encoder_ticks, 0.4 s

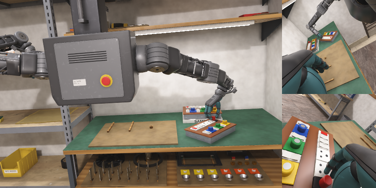R joints 60 51 -70 31 108 -100 -138, 482 -546 70, -1 0 -100, -42 91 0, 30, tips 15 24 125, 24 70 125, 6 69 125, -10 40 66. L joints 70 121 -52 129 144 -82 -66, 261 382 419, 2 1 -100, -18 98 1, 96, tips 15 12 123, 21 -106 124, 4 -106 125, -13 -107 122. Torso joints 468. Base. Camera -923 -302 538, 97 13 -21, 12 -99 -8
2730,2625,1252,2403,3280,910,475,30,15,24,125,24,70,125,6,69,125,-10,40,66,2840,3422,1458,3520,3687,1112,1298,96,15,12,123,21,-106,124,4,-106,125,-13,-107,122,468,0,0,2048

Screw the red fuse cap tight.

2732,2623,1251,2397,3278,909,475,14,15,32,125,24,62,126,6,62,126,-10,40,66,2840,3421,1458,3520,3687,1113,1299,96,15,12,123,21,-106,124,4,-106,125,-13,-107,122,468,0,0,2048
